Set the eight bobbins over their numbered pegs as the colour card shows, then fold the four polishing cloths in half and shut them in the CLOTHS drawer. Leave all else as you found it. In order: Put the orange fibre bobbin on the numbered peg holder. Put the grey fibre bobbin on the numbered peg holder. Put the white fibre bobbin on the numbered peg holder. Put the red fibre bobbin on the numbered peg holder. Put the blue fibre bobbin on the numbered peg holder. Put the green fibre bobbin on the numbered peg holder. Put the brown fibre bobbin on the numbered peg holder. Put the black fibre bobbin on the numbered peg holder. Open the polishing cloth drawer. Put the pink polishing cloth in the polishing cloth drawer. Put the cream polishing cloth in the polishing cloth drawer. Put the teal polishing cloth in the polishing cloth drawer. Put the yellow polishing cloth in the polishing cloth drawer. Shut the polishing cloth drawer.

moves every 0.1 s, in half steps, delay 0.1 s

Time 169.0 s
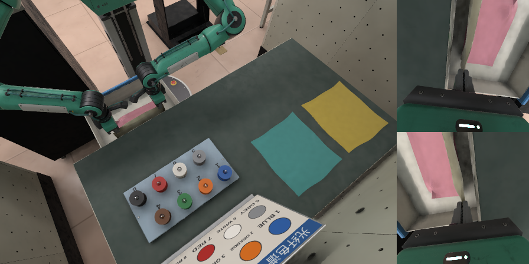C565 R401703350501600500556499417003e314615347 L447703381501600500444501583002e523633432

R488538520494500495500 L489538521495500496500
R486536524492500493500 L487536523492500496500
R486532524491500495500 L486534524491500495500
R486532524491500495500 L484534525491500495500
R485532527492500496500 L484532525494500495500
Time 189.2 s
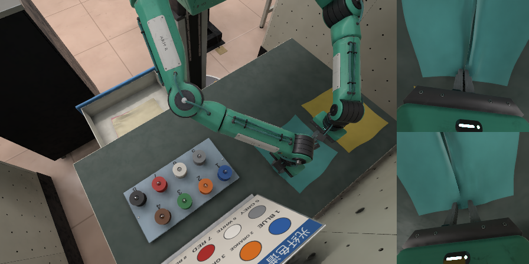C565 R569700307500600500556500417025e485626340 L614700339500600500444500583002e621620429

R495504506500500500495
R495506506
R495504506
R496504505500500500495
hold
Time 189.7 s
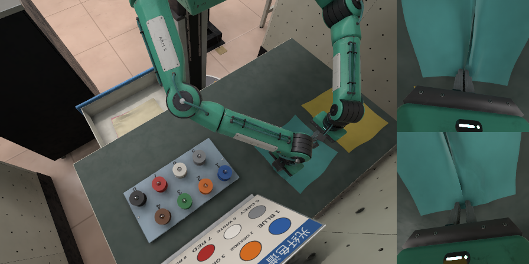C565 R569700308500600500556500417014e483626340 L614700339500600500444500583002e621620429

R497506502500500500497
hold
R496508505501500502497
hold
hold
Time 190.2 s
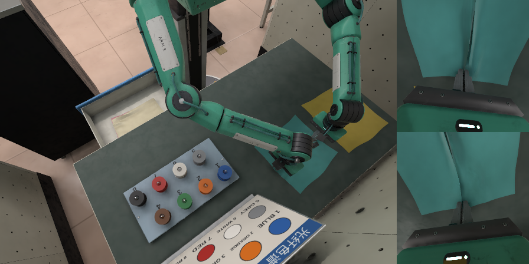C565 R569699307500600500556499417003e483626340 L614700339500600500444500583002e621620429

hold
hold
R496510505500500500504
hold
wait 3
R496506505501500502510
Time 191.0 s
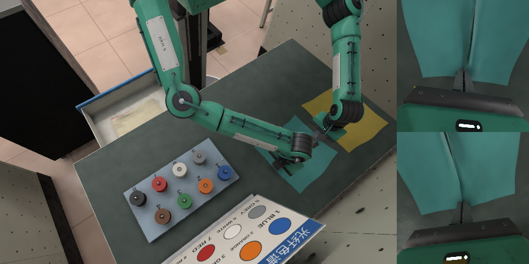C565 R569699307500600499556499417004e483626340 L614700339500600500444500583002e621620429

R496502505501500502524
R499490506
R499484508500500500514
R499486506
hold
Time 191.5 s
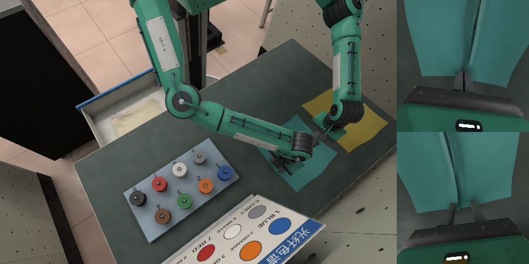C565 R569698308500600500556500417042e483626339 L614700339500600500444500583002e621620429

hold
R500500503
R500510503
R500518503
R498516501
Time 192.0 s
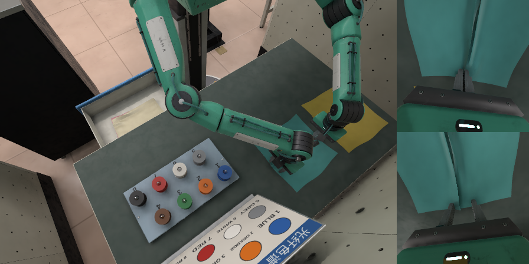C565 R569699309499600500556500417042e483626339 L614700339500600500444500583002e621620429

R498504501499500498506
hold
R498504501500500500506
hold
R498504501500500500506
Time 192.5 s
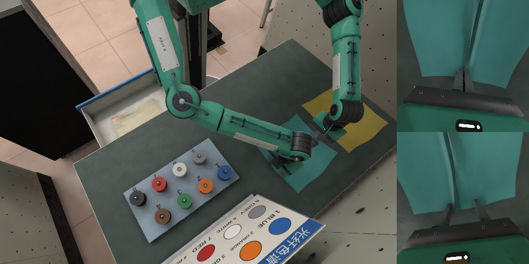C565 R569700309500600500556500417054e483627340 L614700339500600500444500583002e621620429

hold
R497504502499500498507
hold
R497504502500500500506
R498504501
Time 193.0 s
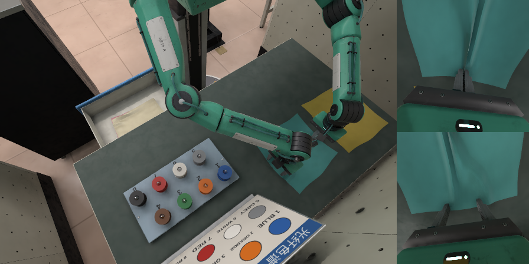C565 R569700309500600500556500417072e483627340 L614700339500600500444500583002e621620429

hold
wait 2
R498492501e502492496
R498484501
R498484501
R498492501500500500493
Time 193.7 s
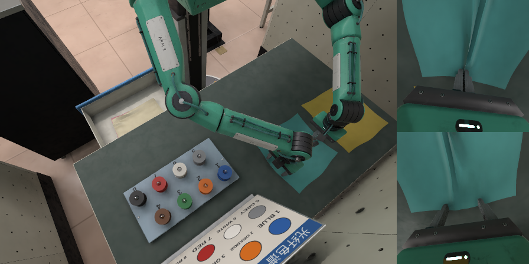C565 R569699309500600500556500417072e483626339 L614700339500600500444500583002e621620429

R501496502
R504498502500500500493
R502498503499500498493
R501498502499500498493
R498498501500500500493
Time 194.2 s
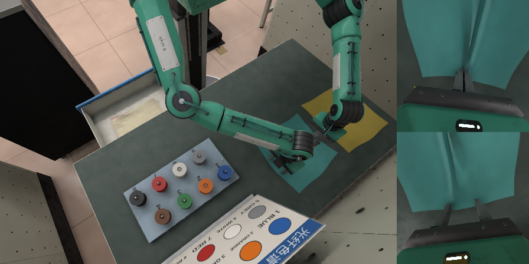C565 R569698309500600500556500417058e483625339 L614700339500600500444500583002e621620429

R498500501500500500496
R498508501
R498518501
hold
hold
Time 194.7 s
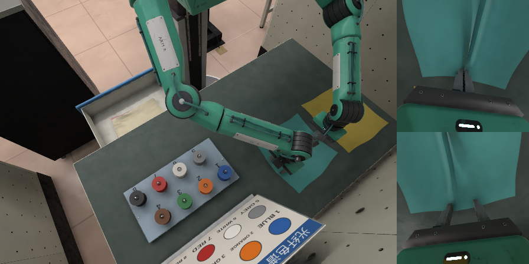C565 R569700309500600500556500417051e483626340 L614700339500600500444500583002e621620429

hold
R498504501500500500493
hold
hold
hold
R497504502498500501494
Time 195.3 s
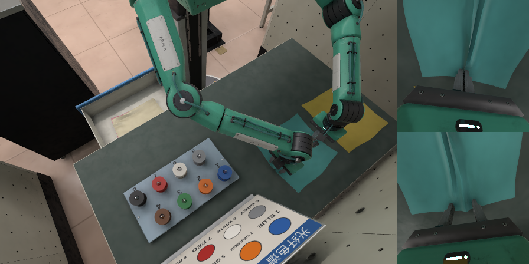C565 R569700309500600500556500417044e484626340 L614700339500600500444500583002e621620429

hold
hold
hold
R498504501500500500494
hold
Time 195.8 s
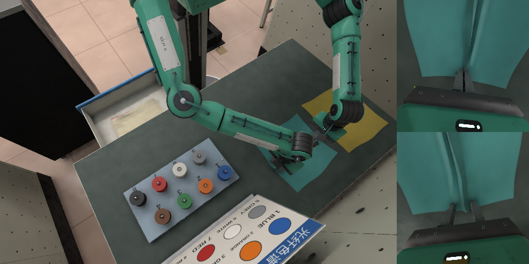C565 R569700309500600500556500417038e484626340 L614700339500600500444500583002e621620429

hold
hold
R497504502499500498494
hold
hold
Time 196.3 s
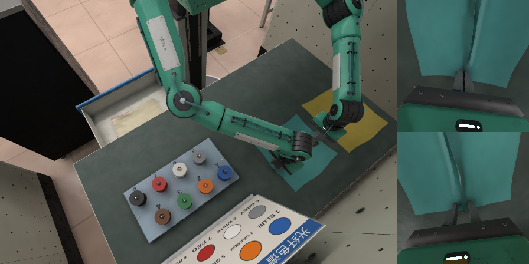C565 R569700309500600500557500418026e484626340 L614700339500600500444500583002e621620429

hold
R498504501500500500494
hold
hold
hold
R497504502500500500494
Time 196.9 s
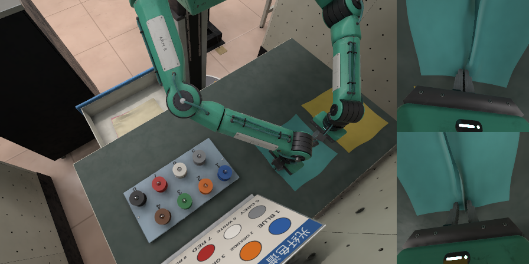C565 R569700309500600500557500418020e484626340 L614700339500600500444500583002e621620429

hold
hold
hold
R498504501500500500495
hold
R497504502500502500497
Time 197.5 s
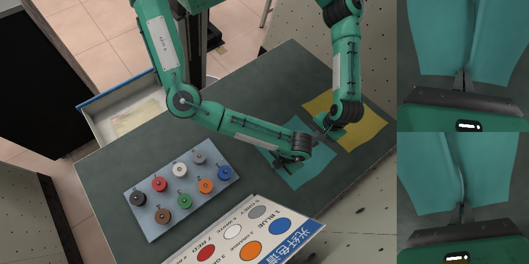C565 R569700309500600500557500418009e483626340 L614700339500600500444500583002e621620429

hold
R497504502500500500497
hold
hold
R497504502500500500504
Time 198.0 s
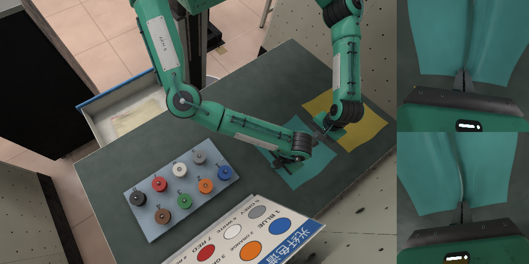C565 R569700309500600500556500417002e483626340 L614700339500600500444500583002e621620429

hold
hold
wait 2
R497496502 L500494503
R497486502 L500484503
R498474501 L500474503
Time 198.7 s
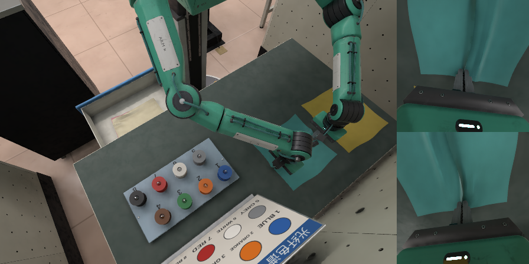C565 R569700309500600500557500418002e483626340 L614699339500600500444500583002e621620429

R500464503 L500464503e510482497
R498458501 L497458502e511478494
R498454501 L498452501
R498448501 L500448503
R500444503 L500444503
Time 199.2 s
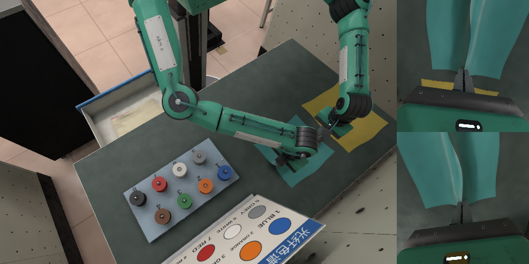C565 R569690309500600500556499417002e481624337 L614689339500600500444500583002e625615430

R498440501 L497442502
R498440501 L497442502
R498440501 L500440503
R500442503e506474488 L500440503
R498440501e505470486 L498442501
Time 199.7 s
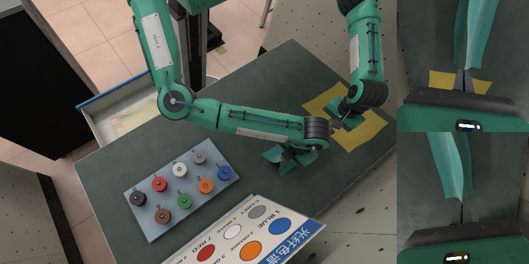C565 R569675309500600500556500417002e479619334 L614675339500600500444500583002e629610431

R496442505 L495442504
R489446511 L490446513
R482454522 L483454524
R473468534 L473468534
R466482541 L466480541e517496522
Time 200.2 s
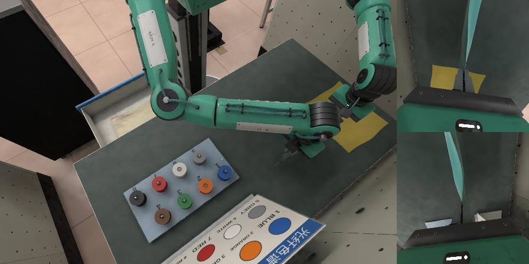C565 R567662311501600500556499417002e477614331 L612661342500600500444500583002e633605433

R463492547 L463492547
R463496547 L463496547
R463498547 L463500547
R462500545 L464498545
R463498547 L463498547
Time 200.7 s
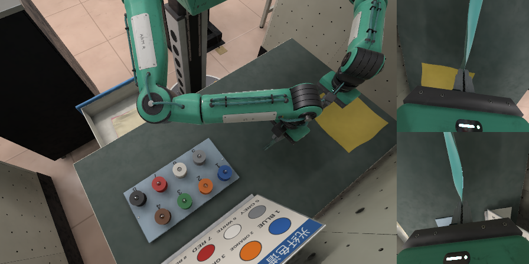C565 R558661323501600499556499417002e467617330 L603660354501600500444501583002e637605440

R463498547 L463498547
R463496547 L463498547
R463496544 L464496545
R464498545 L464498545
R464498545 L463498544
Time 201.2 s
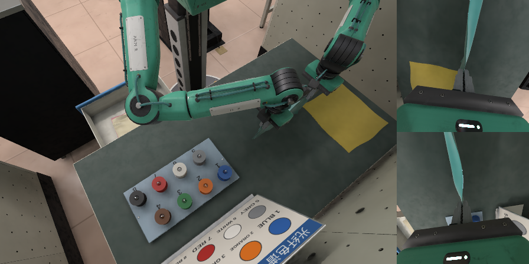C565 R549660335500600499556499417002e458620331 L594660365500600500444500583002e640608446

R464498545 L463498544e505502514
R465498543 L466496544
R468498540 L468496540
R471498535 L471498535
R477498528 L477498528
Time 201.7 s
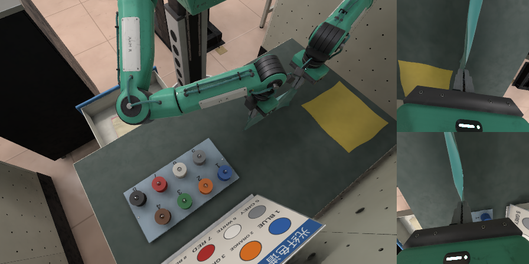C565 R540660346501600500557499418002e451622332 L585659376500600500444500583002e641609450

R481498525 L481498525
R486498518 L485498519
R488498514 L488500514
hold
L498498504
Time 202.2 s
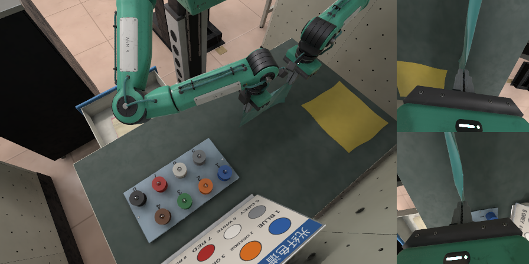C565 R536660350500600500557500418002e447623333 L581659381500600500444500583002e641610451

hold
hold
R500498503
hold
R500498503
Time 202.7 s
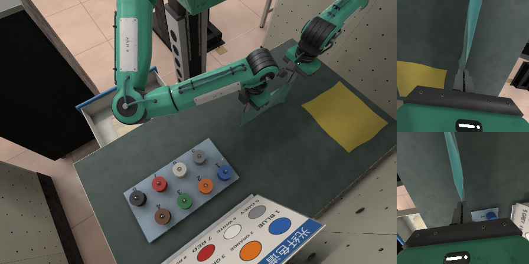C565 R536660350500600500557500418002e447623333 L581659381500600500444500583002e641610451

R501498504
hold
hold
hold
hold
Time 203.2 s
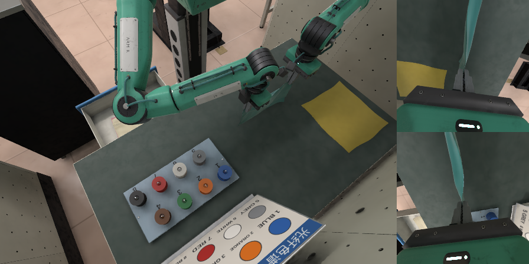C565 R536660351500600500557500418002e448623333 L581659381500600500444500583002e641610451

hold
hold
hold
hold
hold
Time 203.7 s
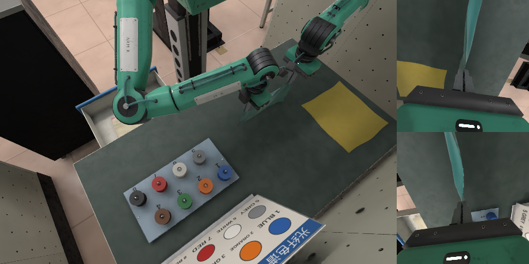C565 R536660351500600500557500418002e448623333 L581659381500600500444500583002e641610451

B497495500
B491487500
B484477500
B478469500
B473461500
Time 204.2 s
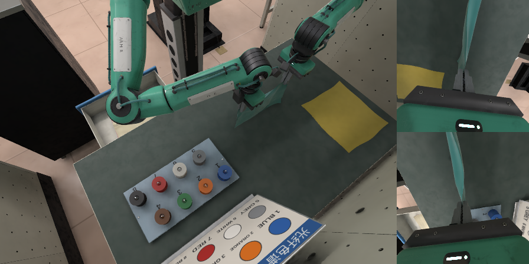C565 R529660351500600500557500418002e442623333 L574659381500600500444500583002e635610451

B469455500
B465449500
B462446500
B460442500
B460442500
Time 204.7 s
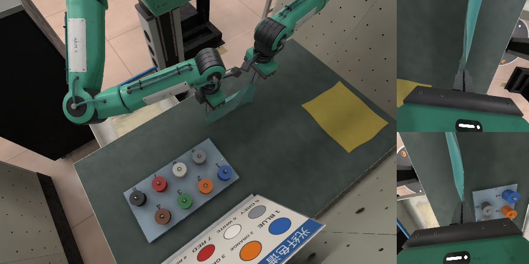C565 R498660351500600500557500418002e413623333 L543659381500600500444500583002e606610451

B461443500
B461445500
B464449500
B468454499
B473460499
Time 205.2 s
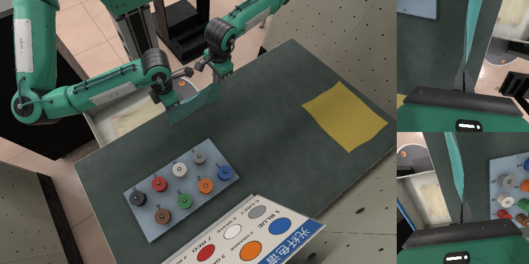C565 R463660351500600500557500418002e378623333 L507659381500600500444500583002e571610452

B478468500
B484476500
B490486500
hold
hold
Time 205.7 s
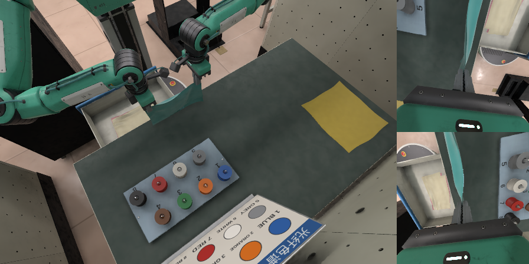C565 R447660351501600500556500417002e359623333 L491659381501600500444500583002e553610452

hold
hold
hold
hold
hold
